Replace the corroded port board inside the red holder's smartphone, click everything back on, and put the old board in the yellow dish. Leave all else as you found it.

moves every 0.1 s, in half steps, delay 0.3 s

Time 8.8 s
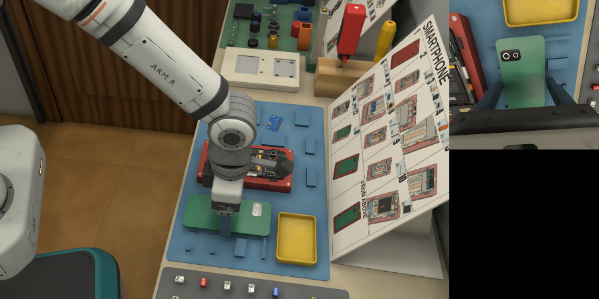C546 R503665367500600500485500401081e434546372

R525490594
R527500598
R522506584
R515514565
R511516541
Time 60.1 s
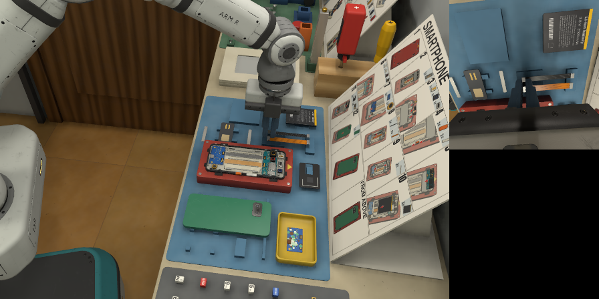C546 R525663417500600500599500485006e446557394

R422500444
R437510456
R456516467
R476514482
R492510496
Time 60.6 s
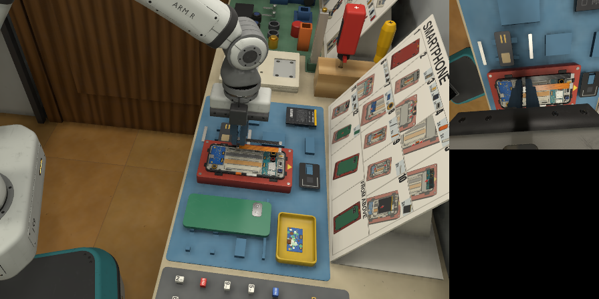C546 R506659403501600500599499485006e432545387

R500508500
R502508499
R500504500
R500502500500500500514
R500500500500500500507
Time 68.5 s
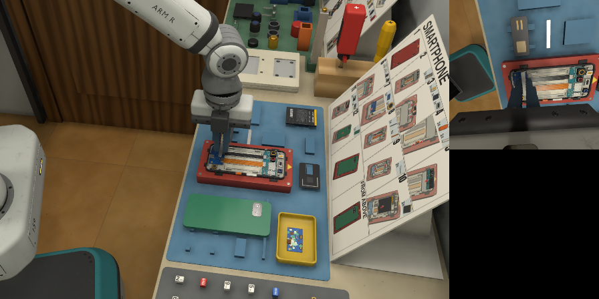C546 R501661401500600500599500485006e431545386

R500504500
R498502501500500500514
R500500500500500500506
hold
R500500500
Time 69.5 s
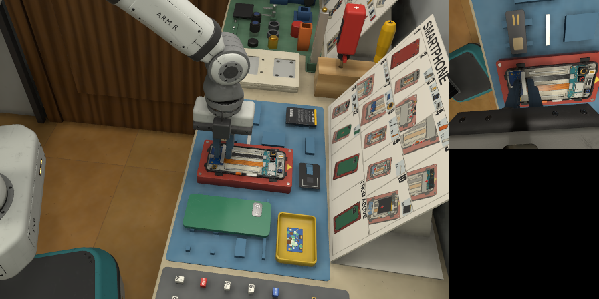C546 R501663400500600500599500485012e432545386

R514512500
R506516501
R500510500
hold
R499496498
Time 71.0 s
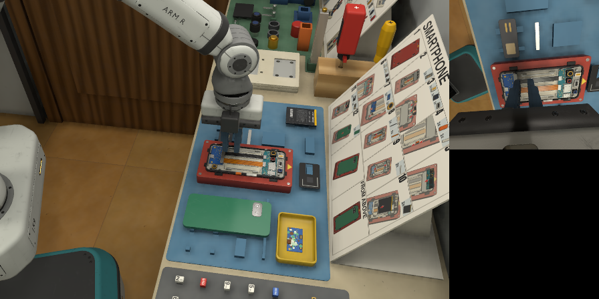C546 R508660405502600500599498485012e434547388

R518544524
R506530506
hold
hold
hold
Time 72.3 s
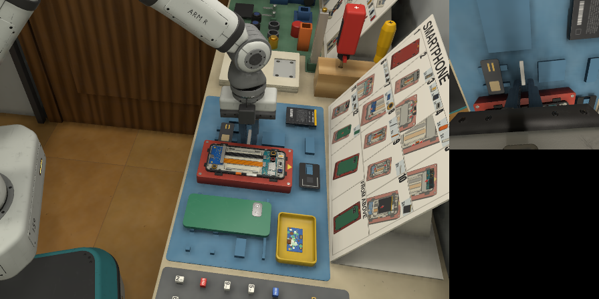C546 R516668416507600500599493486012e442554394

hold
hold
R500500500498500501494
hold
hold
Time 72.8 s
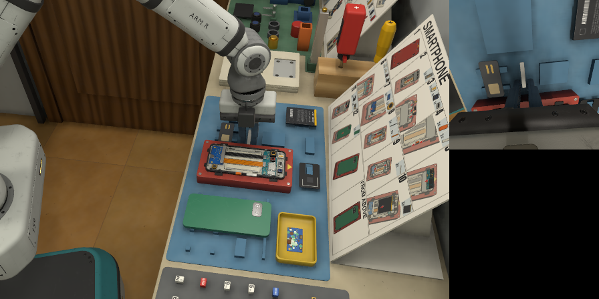C546 R516670416507600500599493486012e442554395

hold
R500498500
R500496500
R500492500
R500488500
R500488500
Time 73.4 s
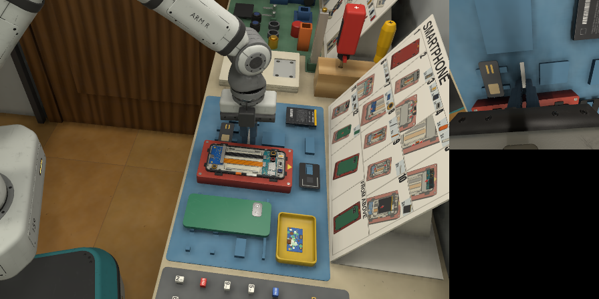C546 R516670416507600499599493486006e442554395

hold
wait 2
R500498500
R499492498
R502472492
R504456481
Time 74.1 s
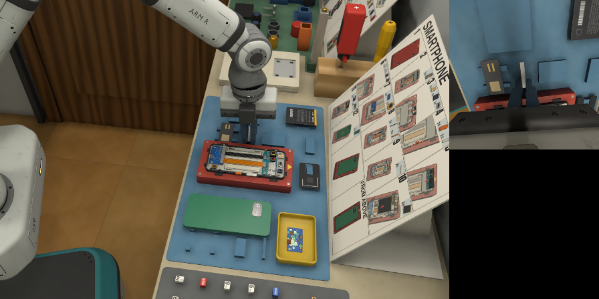C546 R516668416507600499599493486006e442554394

R512460456
R519476432
R522490425
R520498429
R515508444499502498500
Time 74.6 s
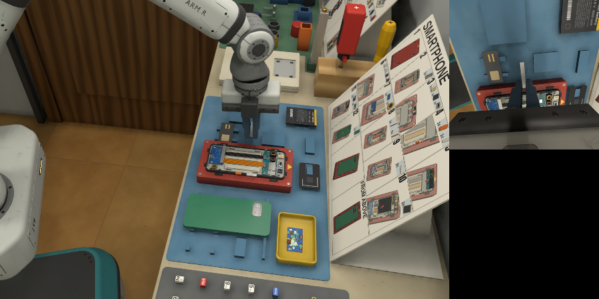C546 R518660409507600499599493486006e439551389

R511514459
R505514479
R503510493
R500508500
R500508500
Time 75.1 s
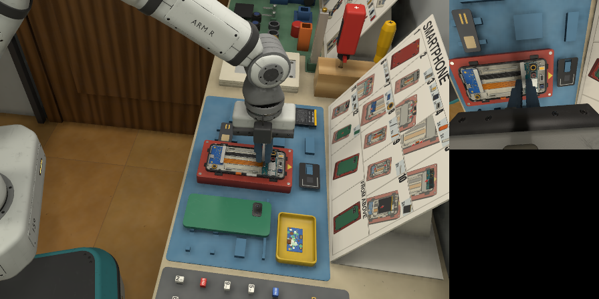C546 R522661394507600499599493485006e442552384

hold
R500502500500500500514
R500502500500500500506
hold
hold
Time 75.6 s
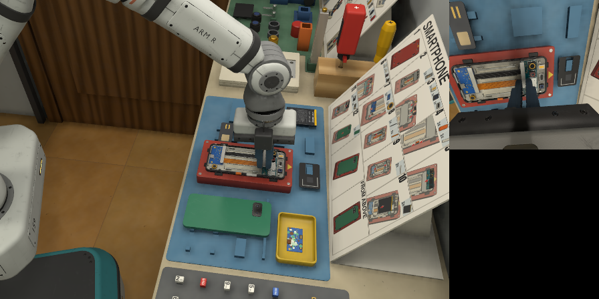C546 R522663393507600499599493485006e442552384

R502498499
R500490500
R499484503
R491490518503500508500
R485500532503500515500
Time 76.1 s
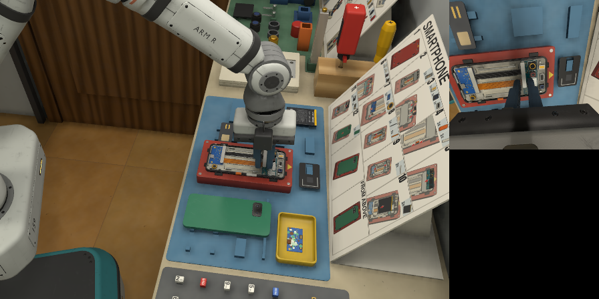C546 R522663393507600499599493485012e442552384

R488512525501500512500
R495516511
hold
hold
R500498500
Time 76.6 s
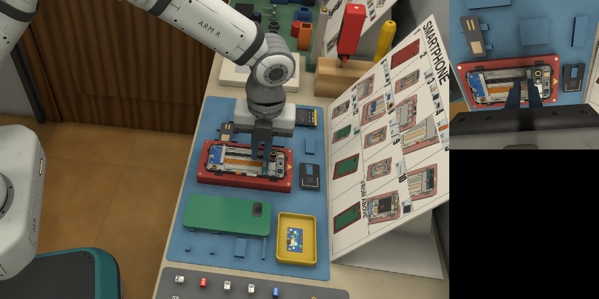C546 R520663398500600500599500485012e444554386

R500490500
R500488500
hold
hold
hold
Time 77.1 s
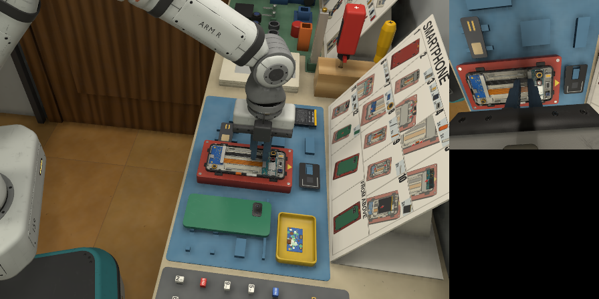C546 R520662398500600500599500485012e443553386

R485490517494500502524
R469484540485500503500
R455486562479500502500
R447496572478500503500
R444506571479500504500
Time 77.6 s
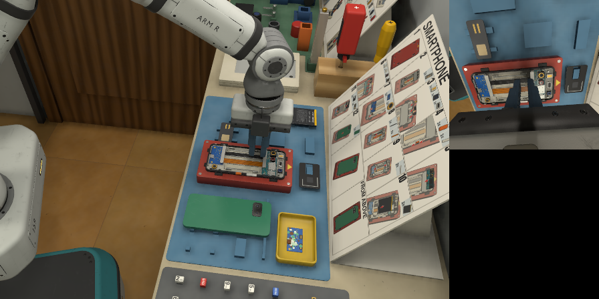C546 R517659402499600495599500485016e441552389

R451516564479500504500
R467530544485500503500
R482538524492500503500
R491524508497500502500
R498508504
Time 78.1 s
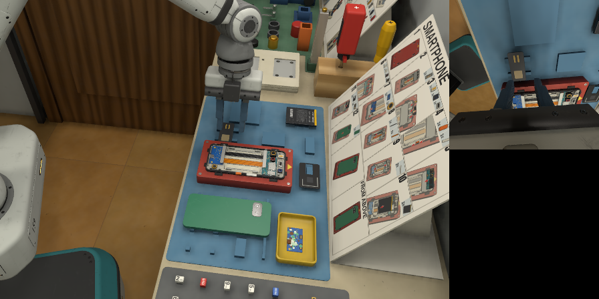C546 R504662419496597476599500485036e438553402

hold
hold
R500504500
R498508501499498498500
R500510500
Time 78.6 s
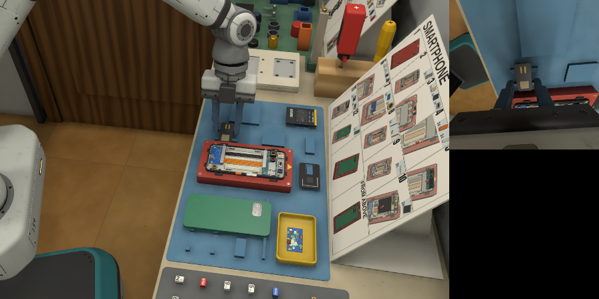C546 R503666420495597475599501485036e439554403

R499508498500500500500
hold
hold
R500500500500500500489
hold
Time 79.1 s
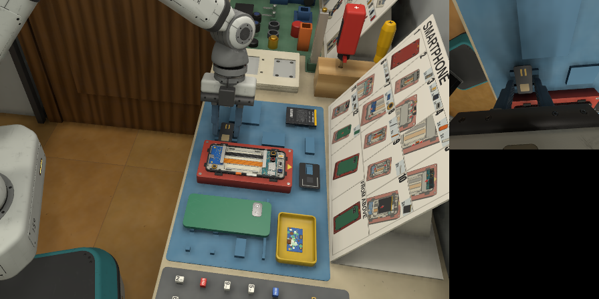C546 R503668420496597474599500485036e439555404

hold
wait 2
R500496500500500500495
R500494500
R500490500
R500488500
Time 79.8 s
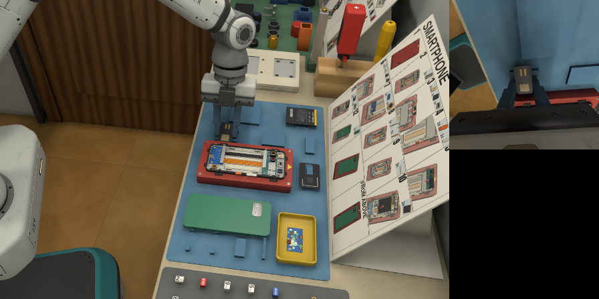C546 R503668420496597474599501485029e439555404

R500490500
hold
hold
hold
R497478492
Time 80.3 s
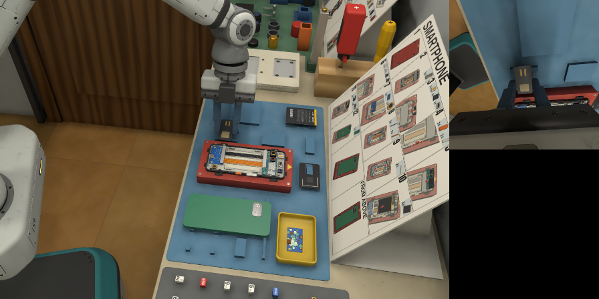C546 R503665420496597474599500485029e439554403

R496458479
R489460452
R485478431
R483490425
R484498429
R488508443
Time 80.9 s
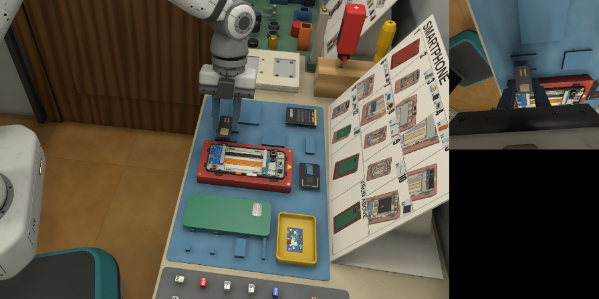C546 R502659413496597475599500485029e434549397

R492512460500498500500
R496512479
R498510494
R500508500
R500508500
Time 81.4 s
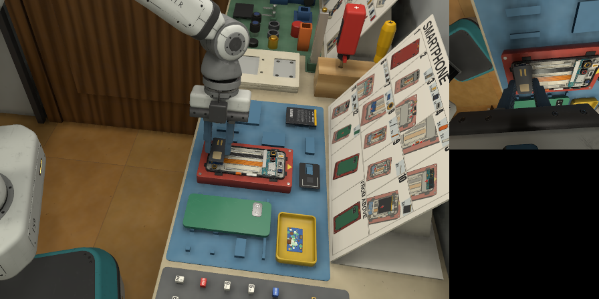C546 R498660398496597475599501486029e432546391

hold
R500502500500500500514
R500500500500500500505
hold
hold
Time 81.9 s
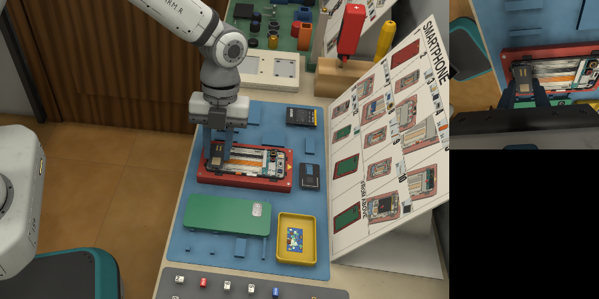C546 R498662397496597475599500486029e433546392

R500498500
R500490500
R501482502
R507488503509500499500
R514498503519502497500
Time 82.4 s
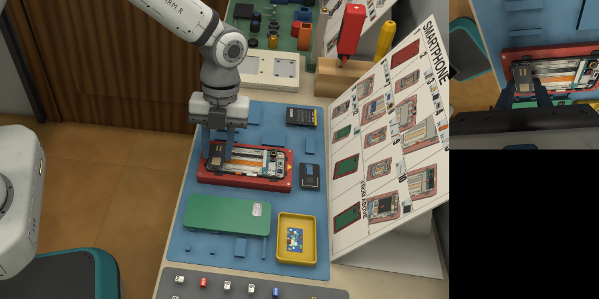C546 R498662397496597475599500486034e432546391

R517502501524502496500
R517502501522500497500
R517502501522500497500
R516504502521500496500
R508510502515500497500
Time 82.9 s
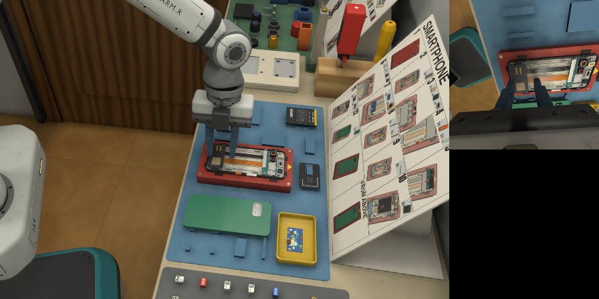C546 R501660398498599488599500485034e432545387

R503514501
R500512500
R500504500
R500496500
R500488500
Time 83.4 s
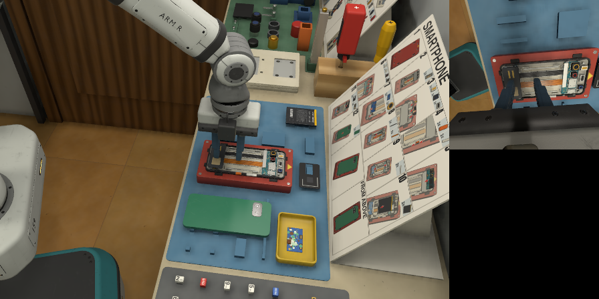C546 R504662398500600501599500485034e433546385

hold
hold
hold
R515478497500500500511
R534458494
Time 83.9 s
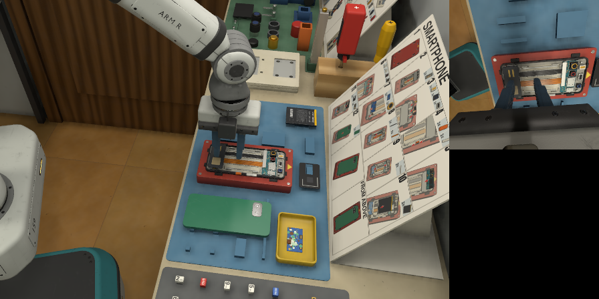C546 R504661398500600500599500485034e432545385

R560464489
R582480486
R594494485500502500500
R594498485
R593506484
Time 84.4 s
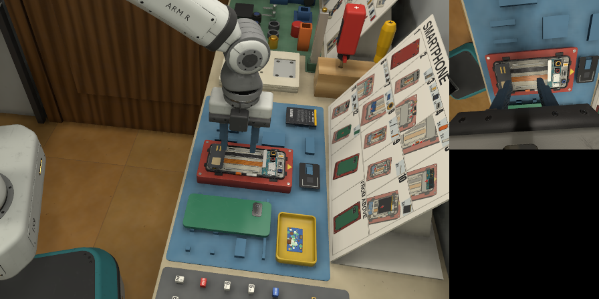C546 R513654397500600501599500486045e437548384

R591516482499500498500
R579532485
R564546491
R539552493
R517548496
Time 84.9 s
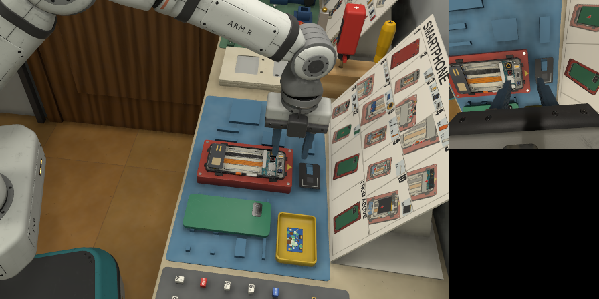C546 R538656392500600500599500485045e455564383

R503526501
R500508500
hold
hold
R498506501
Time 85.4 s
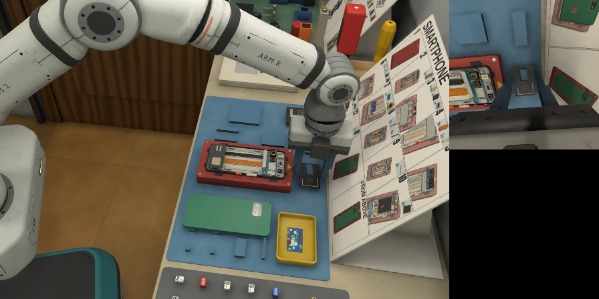C546 R546666391500600500599500485045e461572383

R498510501
R500510500
R500508500
hold
R500502500
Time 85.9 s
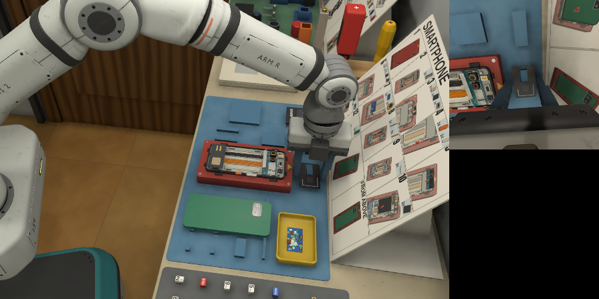C546 R545668391500600500599500485045e461572383

R500500500500498500492
hold
hold
hold
hold
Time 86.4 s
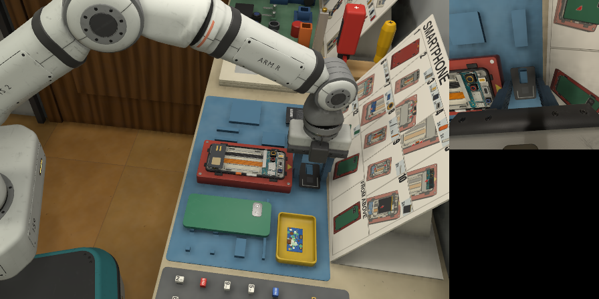C546 R546668391500600500599500486042e461572383

R500498500500500500495
R500494500
R499488498
R499486498
hold
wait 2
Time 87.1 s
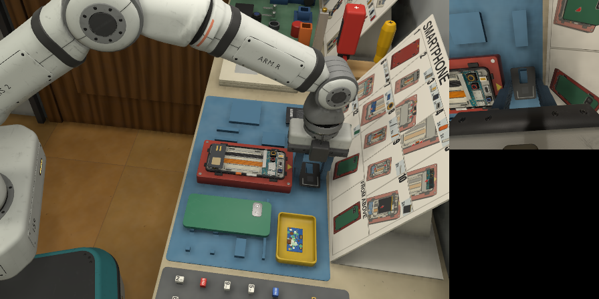C546 R545667391500600500599500486041e461571383

R494476502
R486458504
R462456508
R442472510
R432484514
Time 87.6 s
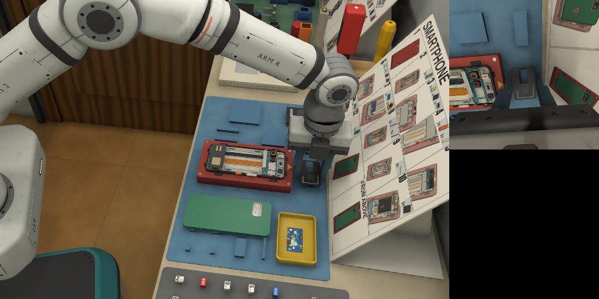C546 R545663391500600500599500486041e459569383

R437498513
R452512511
R466518506
R482516502
R496510501
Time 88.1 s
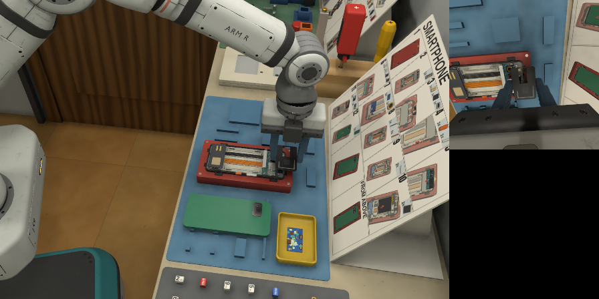C546 R530659394501600500599499486041e448557384

R500508500
R500506500
R500504500
R500502500500500500514
R500500500500500500504
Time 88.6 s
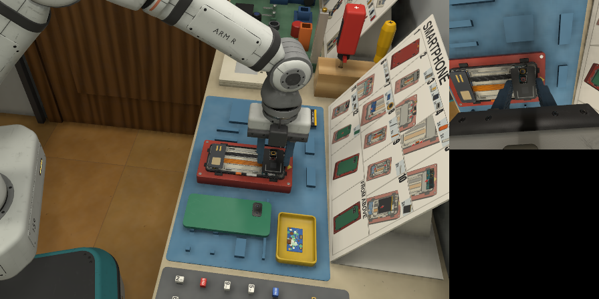C546 R527662395500600500599500486041e448557384

R500498500
R500492500
R494486499
R472488497
R452498496500502500500
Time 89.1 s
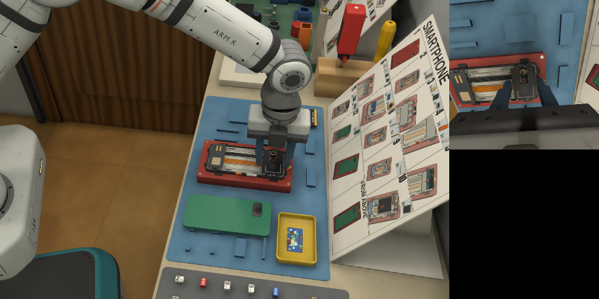C546 R527662395500600500599500486045e447557384

R463508498
R487514499
R500512500
R500504500
R500496500
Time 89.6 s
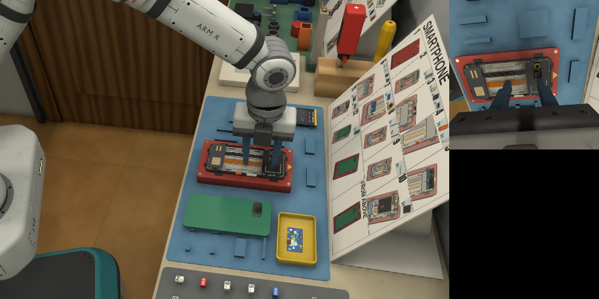C546 R519662395501600500599499485045e443553384

R500488500
hold
R500494500
hold
hold
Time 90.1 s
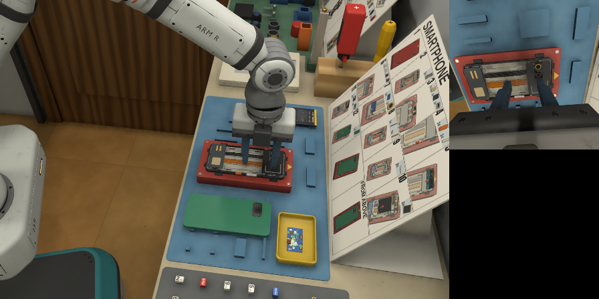C546 R519661395500600500599500485045e442552384

R509490513500518500517
R519482528500538500500
R530484545500556500500
R539490558500566500500
R545496566501570502500
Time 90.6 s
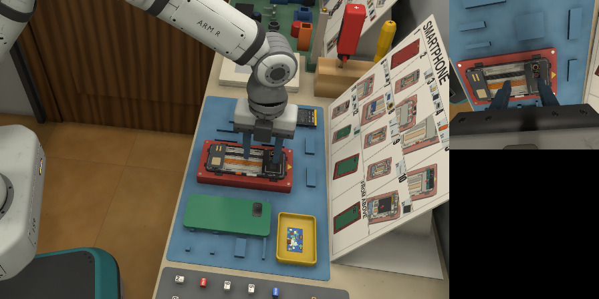C546 R522659397500600500596500472056e443553385

R547498570501570502500
R548500571500572500500
R547502574500572500500
R546504573502570499500
R546508568502570499500
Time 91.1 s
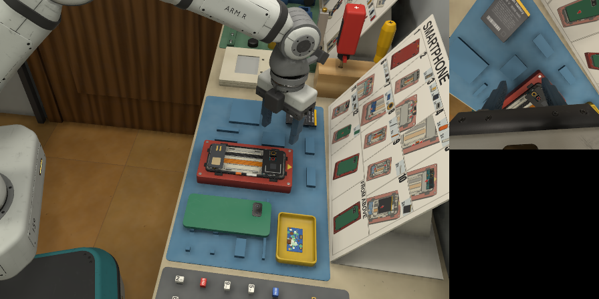C546 R534657415499600500559500420062e452563394

R541514561500570500500
R536522553500564500500
R526530538501548497500
R514536522501530497500
R507524510500514500500
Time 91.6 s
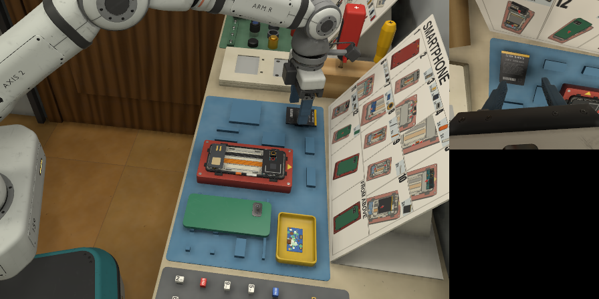C546 R545660432499600500499500400062e461579403

hold
hold
R499498498502500499500
hold
hold
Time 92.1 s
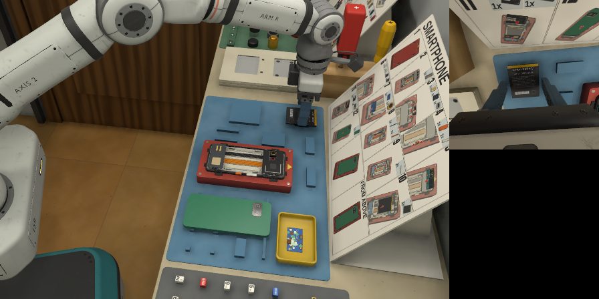C546 R547665435499600500485500401062e463584405

R500506500
R500512500
R500512500
R500508500
R500504500
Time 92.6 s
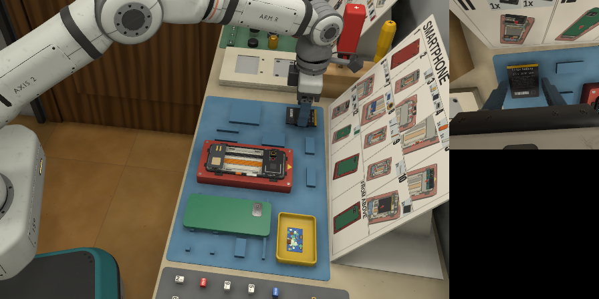C546 R548667435500600500485500401062e463584405

hold
R500500500500500500489
hold
hold
hold
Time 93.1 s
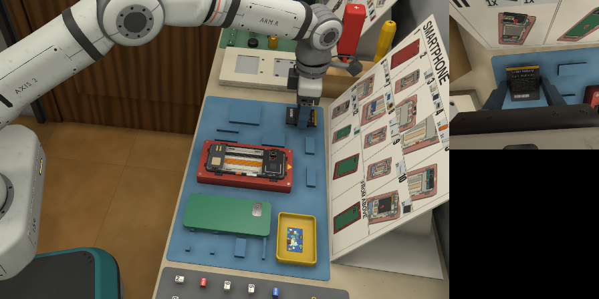C546 R548668435500600500485500401062e464584405

R499498498
R499496498500500500495
R500492500
R500488500
R498486501
hold
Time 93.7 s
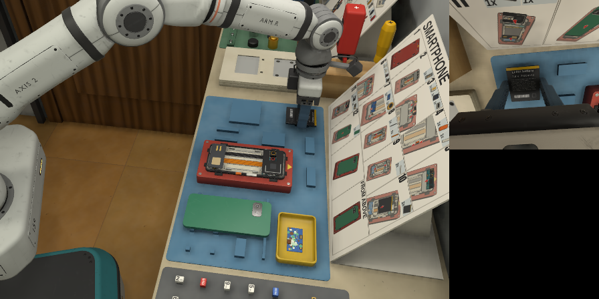C546 R548668435500600500485500401055e464584405

hold
hold
R489474488
R477452472499500498500
R458452451
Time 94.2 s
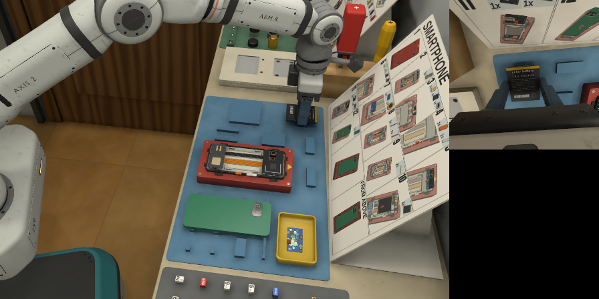C546 R548666435500600500485500401055e463583405

R440472436499500498500
R432484428499500498500
R430490424499500498500
R430496424499500498500
R432498423499500498500
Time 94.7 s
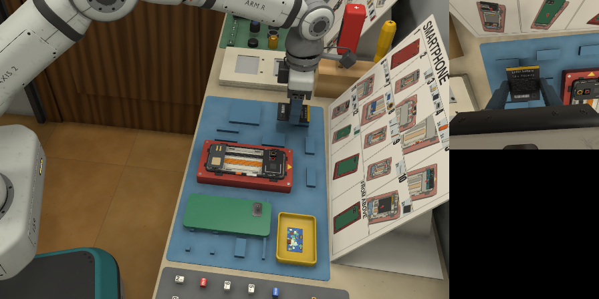C546 R537657424502600500485500401055e452564397

R434500426499500498500
R438506433499500498500
R450514447499500498500
R464518461
R482518481
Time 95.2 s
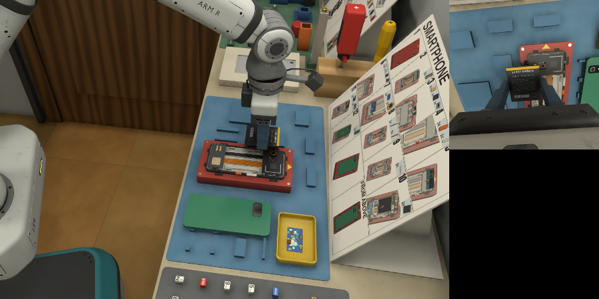C546 R519657404504600500485500401055e438549387

R494514494
R500510500
R500508500
R499504498
R499502498
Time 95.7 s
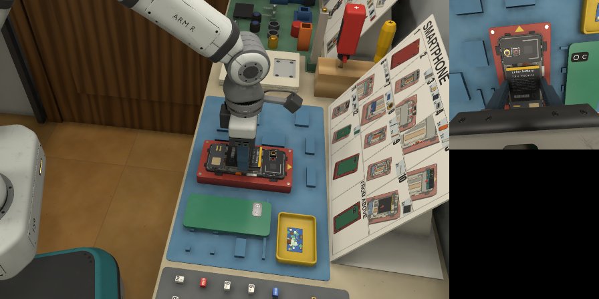C546 R512661397505600499485500401055e436548385

R498500501
R498500504
hold
R496500501501500502500
R496502501502500506500
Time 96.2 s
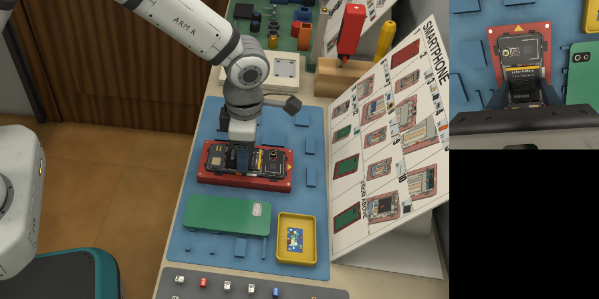C546 R512663397505600499485500401055e437548385

R497502499501500509500
R502504499500500507500
hold
hold
hold
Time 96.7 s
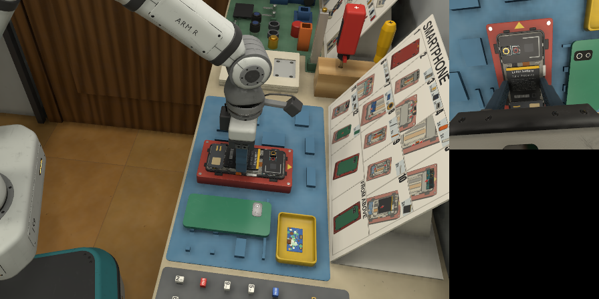C546 R511663397500600500485500401055e438549385

R502502499500500500515
R502502499500500500505
hold
hold
R499496498
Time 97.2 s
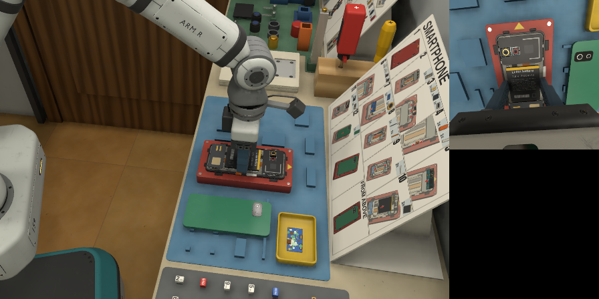C546 R512663397499600500485500401060e439550385

R499486498
R500484500
R500490500
hold
hold
